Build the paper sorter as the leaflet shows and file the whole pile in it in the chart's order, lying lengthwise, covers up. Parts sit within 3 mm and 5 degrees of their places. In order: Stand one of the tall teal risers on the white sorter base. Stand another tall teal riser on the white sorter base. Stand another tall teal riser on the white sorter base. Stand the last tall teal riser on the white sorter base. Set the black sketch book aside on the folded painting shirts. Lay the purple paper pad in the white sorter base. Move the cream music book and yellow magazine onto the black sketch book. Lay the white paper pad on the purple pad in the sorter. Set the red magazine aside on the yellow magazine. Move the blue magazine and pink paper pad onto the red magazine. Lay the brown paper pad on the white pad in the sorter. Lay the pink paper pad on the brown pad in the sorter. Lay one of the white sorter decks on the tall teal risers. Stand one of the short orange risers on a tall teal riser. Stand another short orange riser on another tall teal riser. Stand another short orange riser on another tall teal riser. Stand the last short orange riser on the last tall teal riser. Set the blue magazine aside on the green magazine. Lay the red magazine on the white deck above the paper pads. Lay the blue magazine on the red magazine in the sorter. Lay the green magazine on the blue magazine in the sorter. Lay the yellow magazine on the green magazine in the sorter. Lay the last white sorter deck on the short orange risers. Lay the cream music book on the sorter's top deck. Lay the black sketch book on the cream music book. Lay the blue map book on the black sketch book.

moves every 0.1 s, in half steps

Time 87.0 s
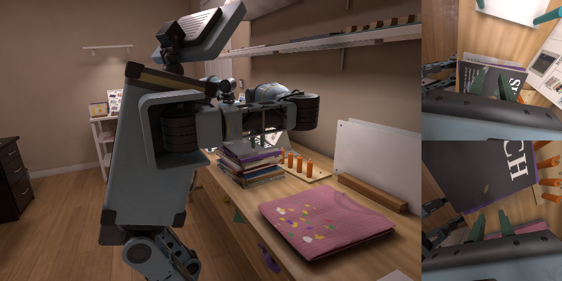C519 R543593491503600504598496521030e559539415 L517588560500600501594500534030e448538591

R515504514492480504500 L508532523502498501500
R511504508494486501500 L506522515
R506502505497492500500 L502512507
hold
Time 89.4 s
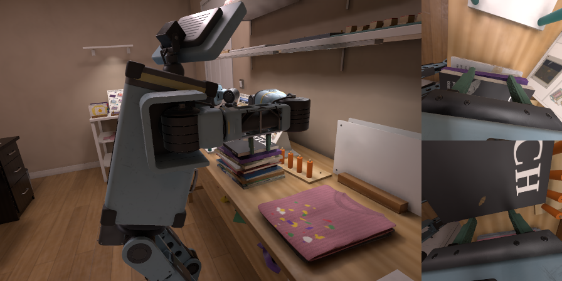C519 R546600495502600495594500535070e556543422 L520600564498600502593501536071e451541590

R499440492 L514442455
R510448470 L525450434
R520464450506498502500 L535464414494502498500
R529480434e523488422 L541482396
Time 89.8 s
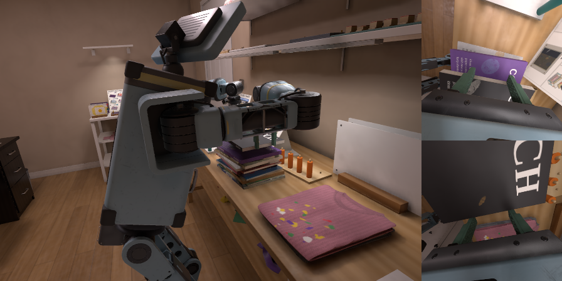C519 R551591484502600495594500535070e560538412 L525592552498600502593501537071e458539589

R532492424 L544494388
R532498421 L545500384495502496500e594496465
R532500424506498502500 L545502384e589494462
R532506424 L544506385494502495500e589500455
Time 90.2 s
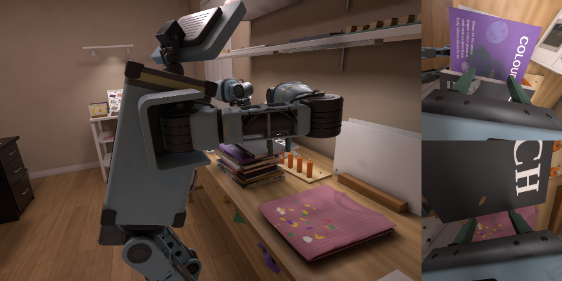C519 R559592466503600495593499536070e563537391 L532592534497600503593502538071e477538582

R532510424506498505500 L544510385492502497500e589506449
R532510424 L545510384e586506442
R532508424506498502500 L545508384492502494500e581506436
R529512424506498502500 L543512382e576508432
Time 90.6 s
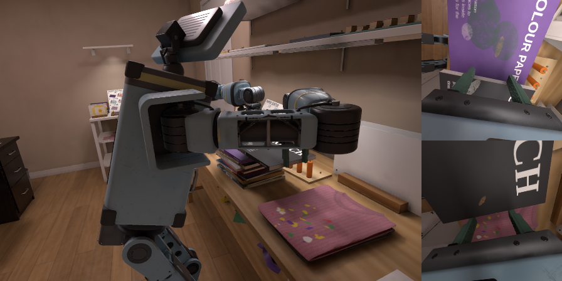C519 R569596443503600495593499537070e562539371 L542596511497600502592502539071e495540571

R528516426 L542516384494502495500
R530518427506498505500 L542518384
R530522430 L544522385494500495500
R532528431 L544526385
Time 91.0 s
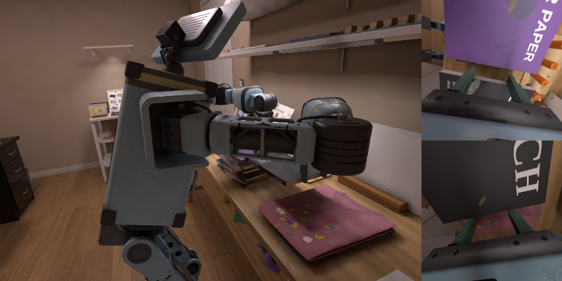C519 R578601423502600495592500538070e556542353 L550602491496600503592503540071e509543555

R531534433506498502500 L544530388
R530538437e472508451 L543534390e543518412
R530542440e474508461 L543538392492502494500e536520409
R531546443e477512468 L542544394e530526407
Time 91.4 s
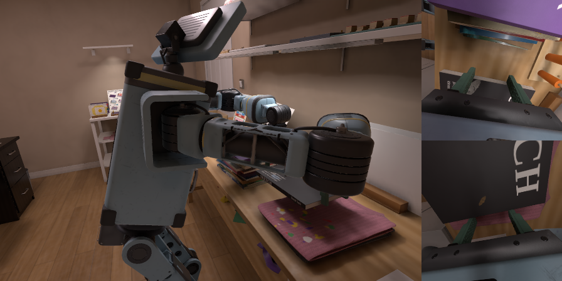C519 R587611405503600495592499539070e549545341 L559611473496600503592503540071e518548536

R529550449508498503500 L540548400492502494500
R519552464 L533550412
R513546482 L526542429492502494500
R503538502 L516534449
